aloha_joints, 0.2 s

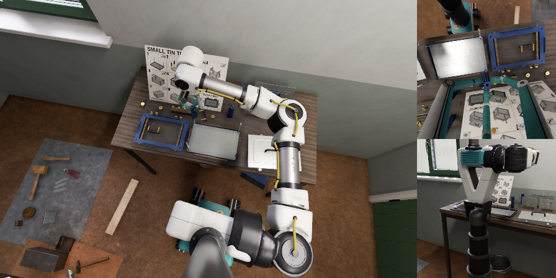R joints 92 -5 -81 87 93 -97 36, 482 225 211, -5 4 -100, 55 84 0, 14, tips 0 -13 199, 13 7 199, -11 7 199. Torso joints 401. Base. Camera 44 14 1050, 34 11 -93, 29 -96 0
[1.597, -0.081, -1.411, 1.524, 1.618, -1.694, 0.621, 0.08, 0.000, -0.013, 0.199, 0.013, 0.007, 0.199, -0.011, 0.007, 0.199, 0.401, 0.000, 0.000, 0.000]

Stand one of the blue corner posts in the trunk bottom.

[1.554, -0.075, -1.446, 1.536, 1.578, -1.661, 0.620, 0.00, 0.001, -0.004, 0.197, 0.002, -0.003, 0.194, -0.005, 0.004, 0.197, 0.401, 0.000, 0.000, 0.000]
